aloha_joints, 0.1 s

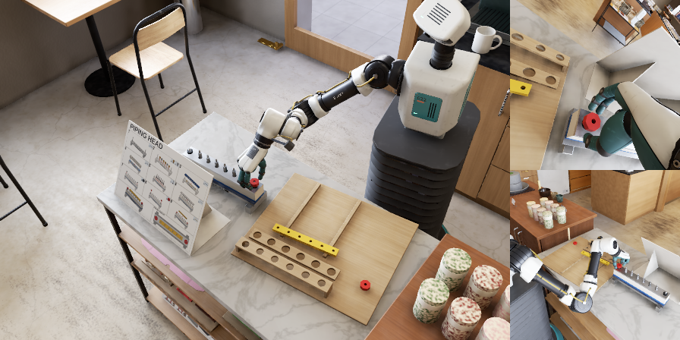R joints 24 47 115 33 -94 34, 501 -431 924, 0 1 -100, 94 -34 0, 39, tips 12 20 123, 25 73 125, 7 75 125, -9 40 60, -21 40 54. Torso joints 264. Base. Camera 1431 195 2160, -57 -38 -73, -50 86 -6
[0.420, 0.822, 2.009, 0.581, -1.638, 0.592, 0.41, 0.012, 0.020, 0.123, 0.025, 0.073, 0.125, 0.007, 0.075, 0.125, -0.009, 0.040, 0.060, -0.021, 0.040, 0.054, 0.264, 0.000, 0.000, 0.000]

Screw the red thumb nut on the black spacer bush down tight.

[0.417, 0.829, 2.011, 0.592, -1.633, 0.590, 0.43, 0.014, 0.019, 0.124, 0.024, 0.075, 0.125, 0.007, 0.075, 0.125, -0.010, 0.040, 0.065, -0.020, 0.038, 0.057, 0.264, 0.000, 0.000, 0.000]
